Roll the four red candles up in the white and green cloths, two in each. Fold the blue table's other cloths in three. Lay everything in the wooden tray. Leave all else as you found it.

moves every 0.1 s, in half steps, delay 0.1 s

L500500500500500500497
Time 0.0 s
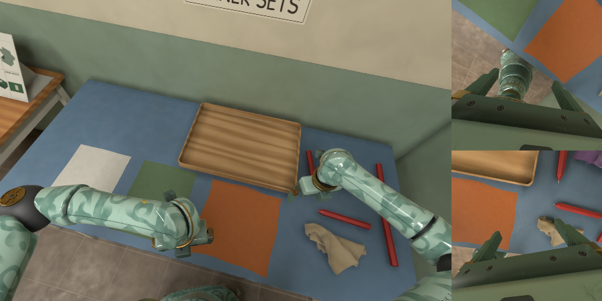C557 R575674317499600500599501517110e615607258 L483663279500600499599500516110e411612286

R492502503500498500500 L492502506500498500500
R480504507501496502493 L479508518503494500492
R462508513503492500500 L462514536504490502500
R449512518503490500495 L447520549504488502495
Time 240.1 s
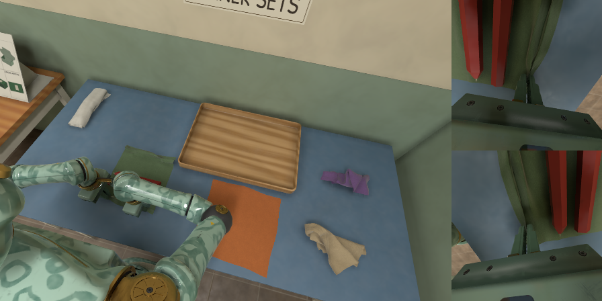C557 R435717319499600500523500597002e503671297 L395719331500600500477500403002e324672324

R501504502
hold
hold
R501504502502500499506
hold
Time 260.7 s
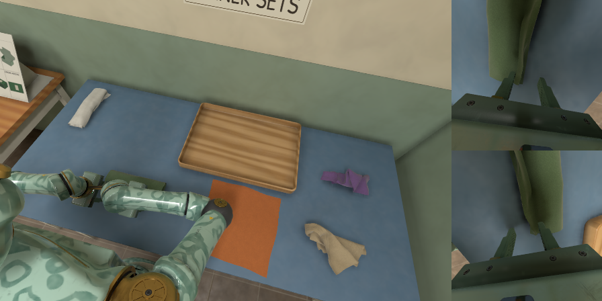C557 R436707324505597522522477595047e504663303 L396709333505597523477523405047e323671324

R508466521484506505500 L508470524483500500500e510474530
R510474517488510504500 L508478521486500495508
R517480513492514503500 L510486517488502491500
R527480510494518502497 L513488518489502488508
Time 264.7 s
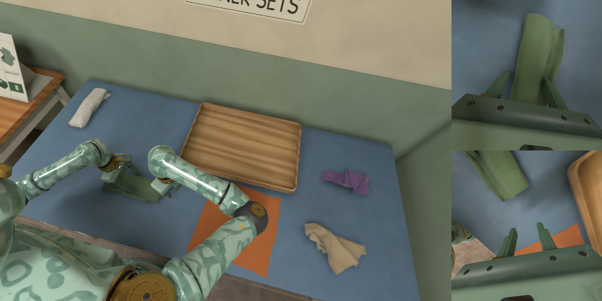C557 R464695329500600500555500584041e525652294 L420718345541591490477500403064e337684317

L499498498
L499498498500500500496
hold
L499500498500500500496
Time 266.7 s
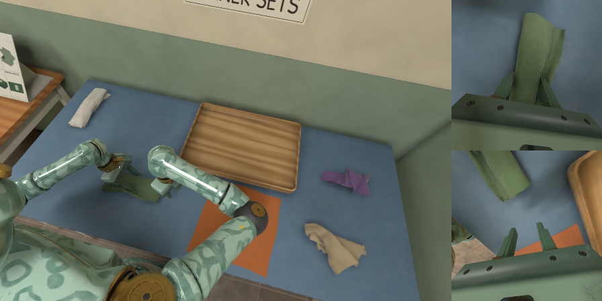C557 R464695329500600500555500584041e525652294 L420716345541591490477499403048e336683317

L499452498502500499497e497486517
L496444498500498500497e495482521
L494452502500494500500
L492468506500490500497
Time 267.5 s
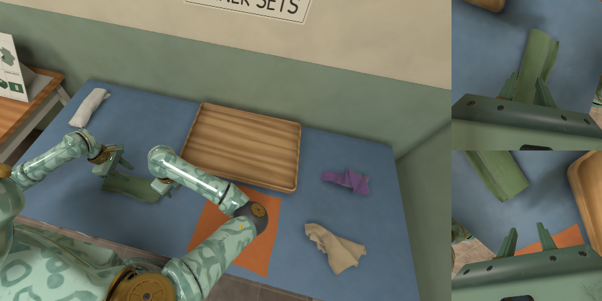C557 R464695329500600500555500584041e525652294 L418703347542591494486500401038e333678322

L502500499
L499498498500500500497
L499500498
L500504500500500500497
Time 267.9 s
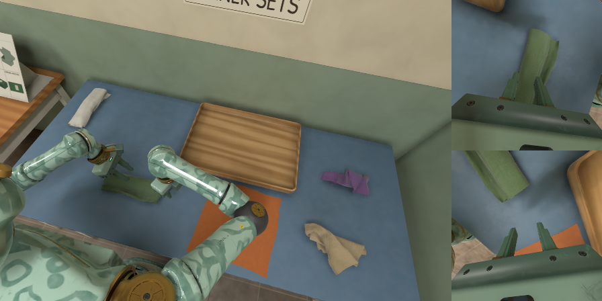C557 R464695329500600500555500584041e525651294 L418703347542591494486500401032e333678322

L500506500
L500506500500500500497
L499504498
L500504497500500500497
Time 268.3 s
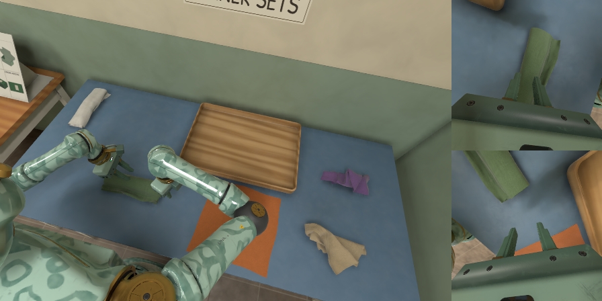C557 R464695329500600500555500584041e525651294 L418705347542591494486500401026e333679322

L500504500
L500506500500500500497
L500504500
L500504500500500500497
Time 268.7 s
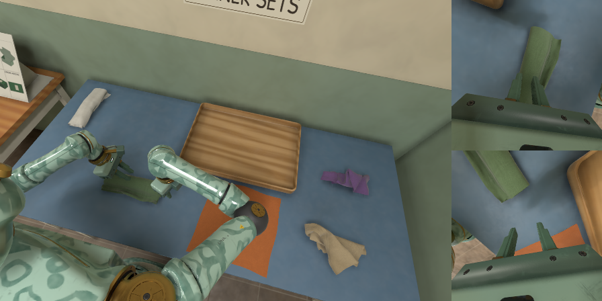C557 R464695329500600500555500584041e525651294 L418706347542591494486500401020e334679321

hold
L499500498500500500497
hold
L499500498500500500497
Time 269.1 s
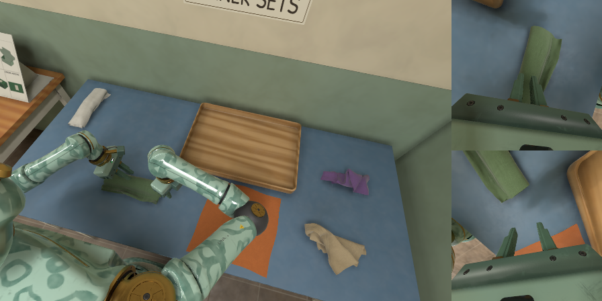C557 R464695329500600500555500584041e525651294 L418706347542591494486500401014e333679321

hold
L500500500500500500497
hold
L502498499502500499497
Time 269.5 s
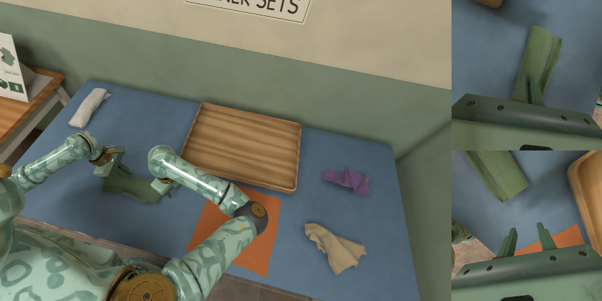C557 R464695329500600500555500584041e525651294 L418707347542591494486500401006e333679321

hold
L499500498500500500513
L499500498500502500500
L499502498500504500526
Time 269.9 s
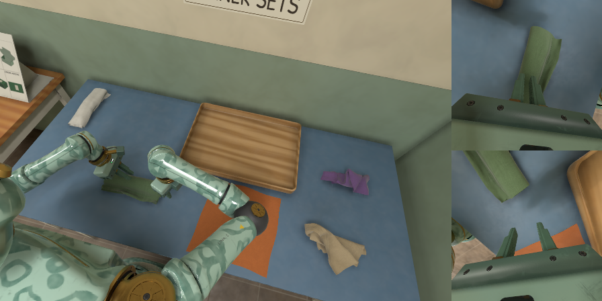C557 R464695329500600500555500584041e525651294 L418707347542591494485500401013e333680321

L500504497500506500500
L499506496500508500525
L499506496501508502500
L499506496501506502513
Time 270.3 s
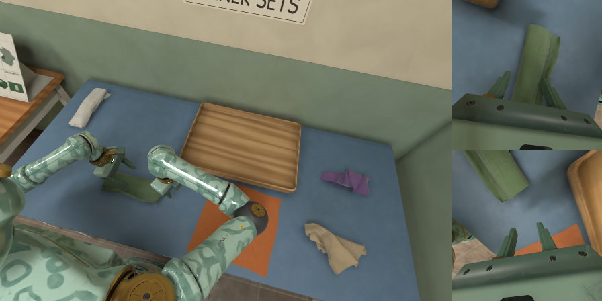C557 R464695329500600500555500584041e525651294 L418708346541591492480500402063e334680320

L500504497500506500500
L500502497
hold
hold
L499504496
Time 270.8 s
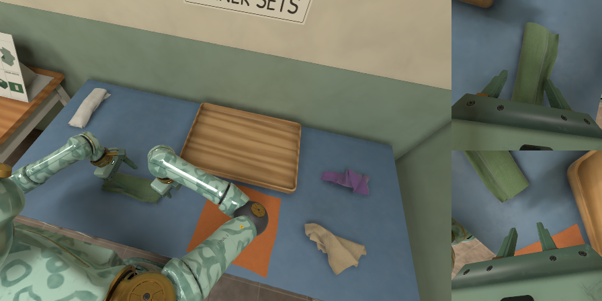C557 R464695329500600500555500584041e525651294 L418709346541591491477500403076e334680320

L501510492500500500496
L503516490
L507520492
L506524495
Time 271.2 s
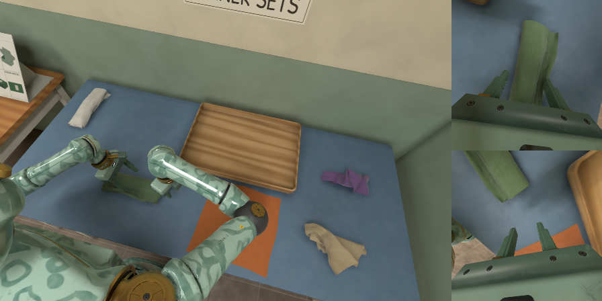C557 R464695329500600500555500584041e525651294 L419712344541591491477500403072e334682318

L506526498
L506520498
L504514499e509510488
L502508499
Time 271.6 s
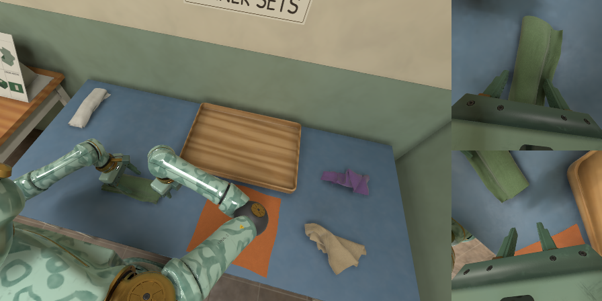C557 R464695329500600500555500584041e525651294 L420717344541591491477500403072e336684316

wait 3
L500500500
L500502500
L499504498
L499506498
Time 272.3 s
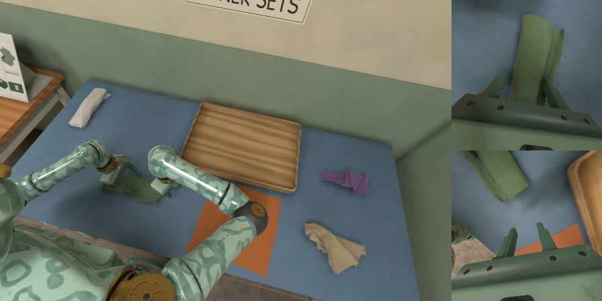C557 R464695329500600500555500584041e525651294 L420717344541591491477500403072e336684315

L500506500
L502504499
L500500500
hold
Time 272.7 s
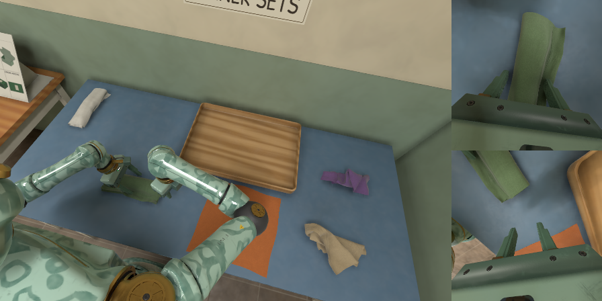C557 R464695329500600500555500584041e525651294 L420718344541591490477500403072e336684315

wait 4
L502498499
L500496500
hold
hold
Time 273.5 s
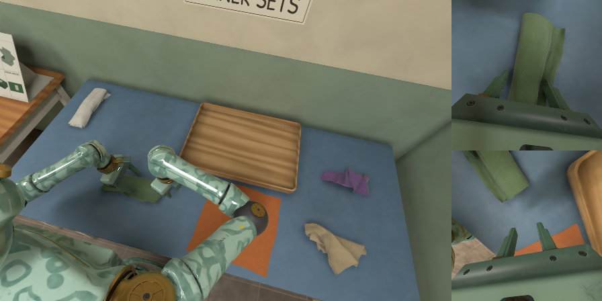C557 R464695329500600500555500584041e525651294 L420718344541591491477500403072e336684315

hold
L500500497500500500494
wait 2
L500498500
L500498500500500500495
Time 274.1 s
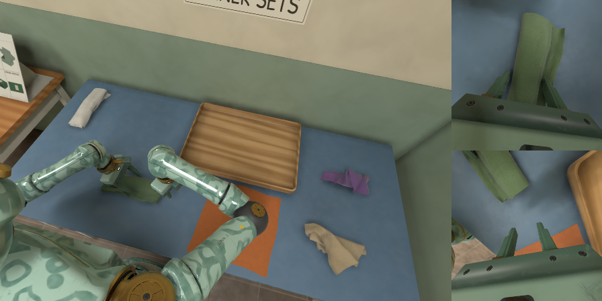C557 R464695329500600500555500584041e525651294 L420718344541591491477500403066e336684315

hold
L500500500500500500495
hold
hold
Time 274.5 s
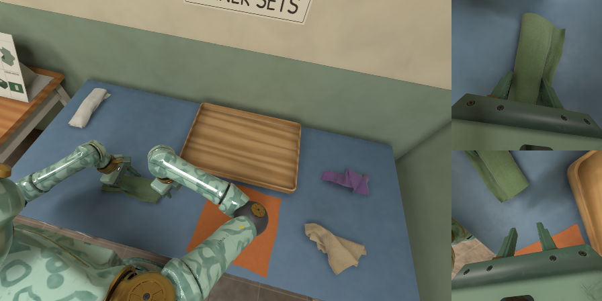C557 R464695329500600500555500584041e525651294 L420718344541591490477500403056e336684315

L499498498
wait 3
L500500500500500500495
hold
L500498500500500500495
hold
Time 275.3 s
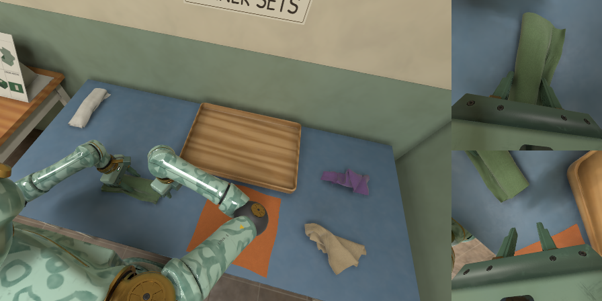C557 R464695329500600500555500584041e525651294 L420718344541591490477500403050e336684315

L500500500500500500495
hold
L500500497502500499495
hold
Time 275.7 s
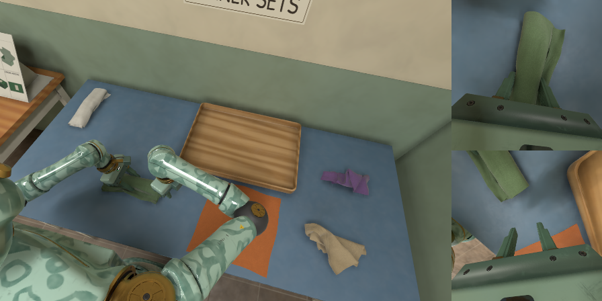C557 R464695329500600500555500584041e525651294 L420718344541591490477500403046e336684315

L499500498500500500495
L500500500
hold
L500498500
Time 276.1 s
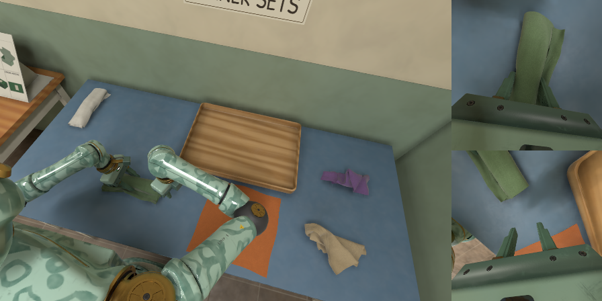C557 R464695329500600500555500584041e525651294 L420718344541591490477500403046e336684315

L500494500
L499488498
L499484498
L499484498
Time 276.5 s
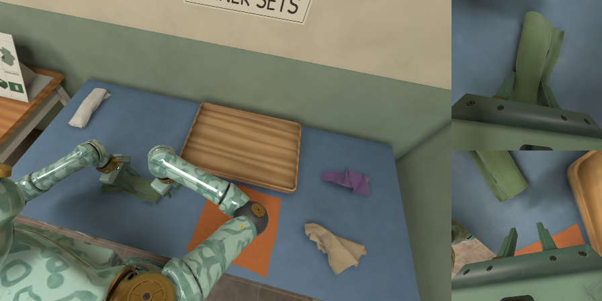C557 R464695329500600500555500584041e525651294 L420716344541591491477500403045e335684316

L498484501
L498482501
L498482501
L499486498
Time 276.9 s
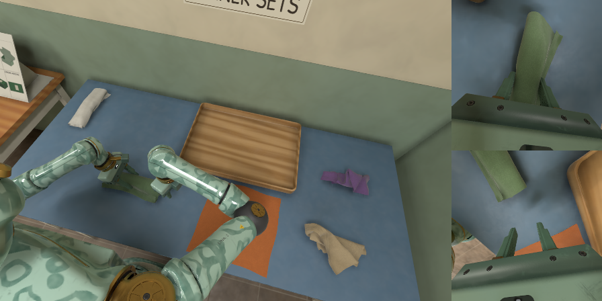C557 R464695329500600500555500584041e525651294 L419713344541591491477500403045e335682318

L499492498
hold
hold
hold
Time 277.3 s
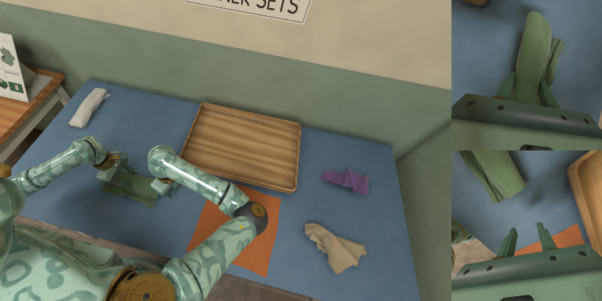C557 R464695329500600500555500584041e525651294 L419712344541591491477500403045e335682318

hold
hold
L500484497
L499468498
L497452500
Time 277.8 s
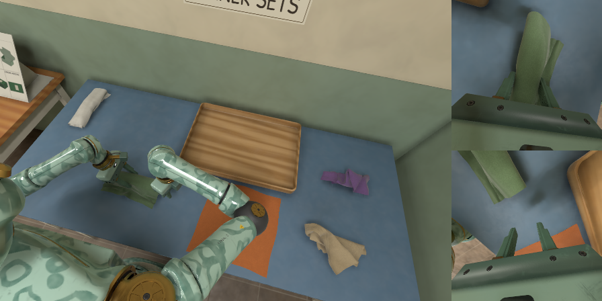C557 R464695329500600500555500584041e525651294 L419709344541591491477500403045e334680320

L493446500e496476525
L491456502500498500500
L490470503500492500500
L487482512500484500500
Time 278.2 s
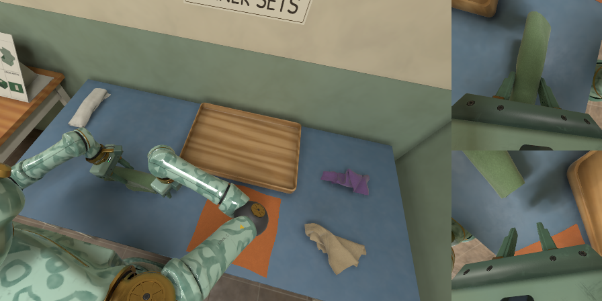C557 R464695329500600500555500584041e525651294 L418700345541591492480501402045e333676324

L482488523499478498500
L480490534499476498500
L478492541500476500500
L474492549500476500500
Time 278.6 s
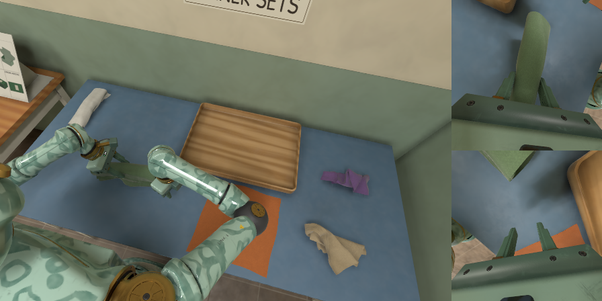C557 R464695329500600500555500584041e525651294 L414698352542591499497500400046e329674324

L473492555500476500500
L471494559500476500500e495494504
L471494561500476500500e497496502
L469496562500476500500
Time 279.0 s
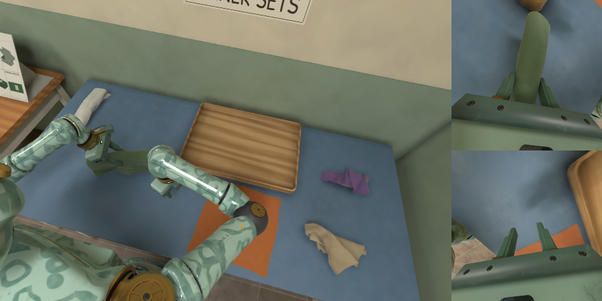C557 R464695329500600500555500584041e525651294 L408697364542591506515499401046e328673325

L469496562501474502500
L469496560502474499500
L470494557502474499500
L470496554500474500500
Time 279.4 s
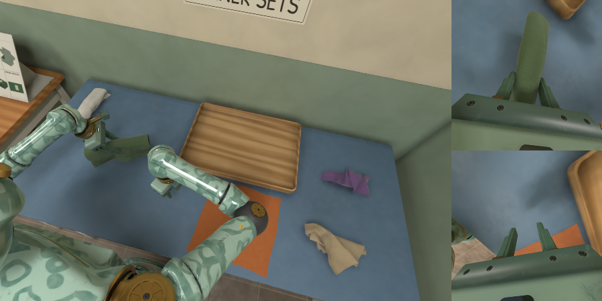C557 R464695329500600500555500584041e525651294 L401697377540591514533500406046e327670327

L471496551500472500500
L469498550500472500500
L466498548502470499500
L464498549502470499500e501500502
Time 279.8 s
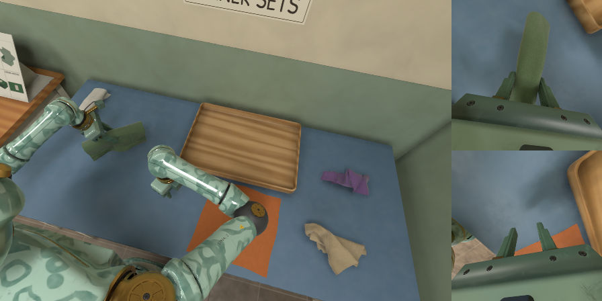C557 R464695329500600500555500584041e525651294 L395697389536591522552500415045e327669328

L461498548500470500500e505500504
L461500548500470500500
L462498550501470502500
L464498549500470500500
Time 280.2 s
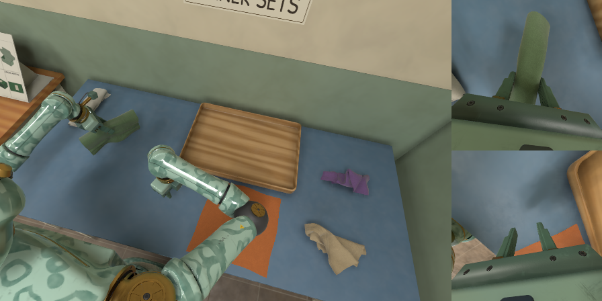C557 R464695329500600500555500584041e525651294 L387697398531591528568499427045e327668329

L467498549502468499500
L471500549502468499500
L476498548500470500500
L482498546500470500500
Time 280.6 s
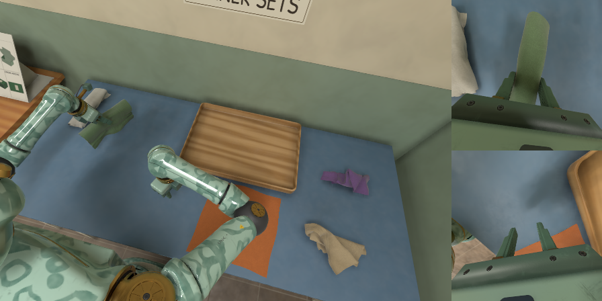C557 R464695329500600500555500584041e525651294 L380697410523591535585499447045e331666332

L489500545501470502500
L497502547503474500500
L506504548502476499500
L511510552500480500500
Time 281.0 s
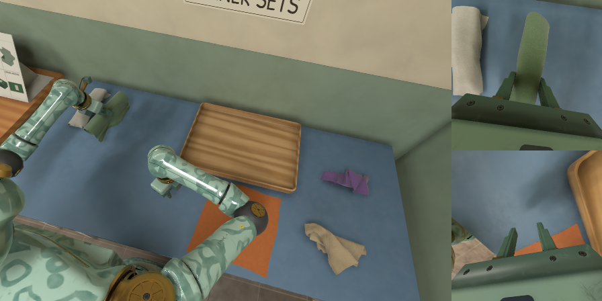C557 R464695329500600500555500584041e525651294 L379698421515591539594500465045e338663337

L513516555500484500500
L513520545503486500500
L514522529503486500500
L521526512
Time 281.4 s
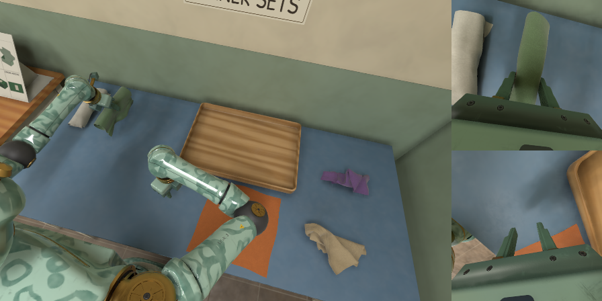C557 R464695329500600500555500584041e525651294 L382703430510591541597500476045e348658342

L529530499
L540532490
L548532487
L549528486
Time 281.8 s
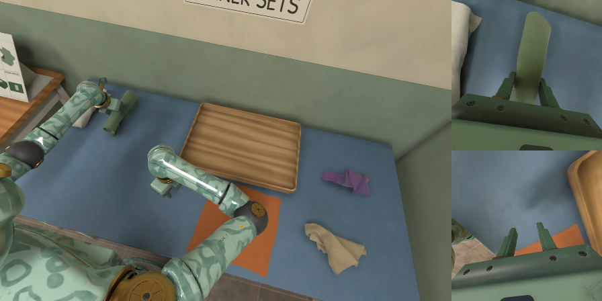C557 R464695329500600500555500584041e525651294 L390710429510591541597500477045e354660341

L548522487
L549516489
L549512489
L542508489
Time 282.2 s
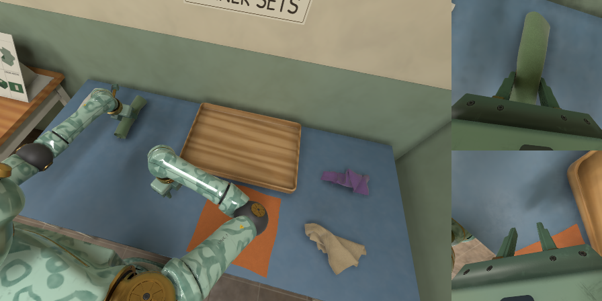C557 R464695329500600500555500584041e525651294 L400715427510591541597500476045e361660341

L528504491
L514502495
hold
hold
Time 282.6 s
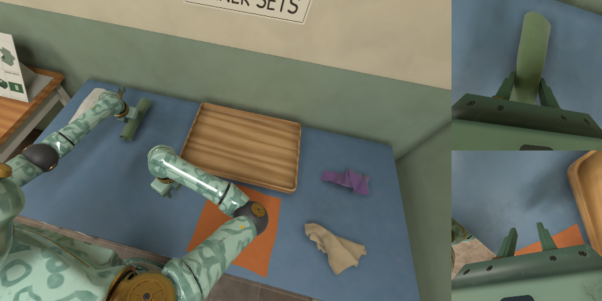C557 R464695329500600500555500584041e525651294 L404716425510591541597500476045e364661340

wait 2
L499500498
L499504498
L500504500
L502502499
L502502499
